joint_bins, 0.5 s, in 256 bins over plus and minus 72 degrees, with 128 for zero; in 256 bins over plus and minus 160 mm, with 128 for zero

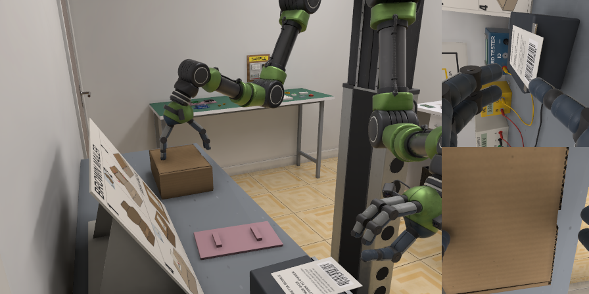R joints -22 24 91 -8 -81 -157, 604 -7 1027, -11 9 -99, -99 0 11, 123, tips 0 -72 145, 12 68 146, -12 68 147. L joints 64 11 97 29 -92 -59, 471 620 1045, 95 -1 -30, -30 0 -95, 24, tips 0 21 145, 12 -20 146, -12 -20 147. Torso joints 733. Base. Camera 842 988 1376, -32 -89 -32, -94 35 -4

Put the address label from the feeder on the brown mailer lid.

143 126 139 146 125 134 206 128 130 126 128 120 128 128 121 128 131 124 106 156 159 106 49 128 128 128 128 128 128 128 128 128 128 128 128 128
